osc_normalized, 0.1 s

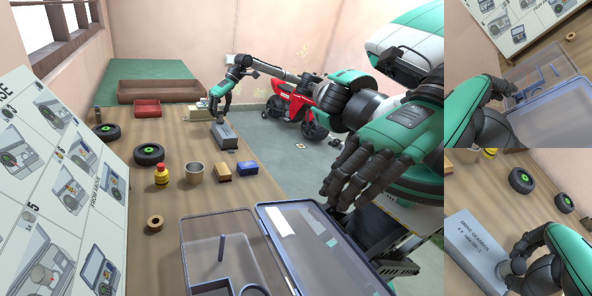R 384 -502 89, -4 -1 -100, 98 18 -4, 20, tips 15 29 124, 23 64 125, 7 64 125, -10 43 56, -22 42 51. L 422 115 237, -1 0 -100, -100 0 1, 96, tips 15 12 123, 21 -106 124, 4 -106 125, -13 -107 122, -28 -104 102. Base. Camera 737 279 452, -37 -77 -52, -92 39 8

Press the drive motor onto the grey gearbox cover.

[-0.003, 0.000, -0.007, 0.005, -0.022, 0.000, 0.89, 0.000, 0.000, 0.000, 0.000, 0.000, 0.000, 0.000, 0.000, 0.000, 0.000, 0.000, 0.000, 0.000, 0.000, 0.000, 0.000, 0.000, 0.000, 0.000, 0.000, 0.000, -1.00, 0.000, 0.000, 0.000, 0.000, 0.000, 0.000, 0.000, 0.000, 0.000, 0.000, 0.000, 0.000, 0.000, 0.000, 0.000, 0.000, 0.000, 0.000]
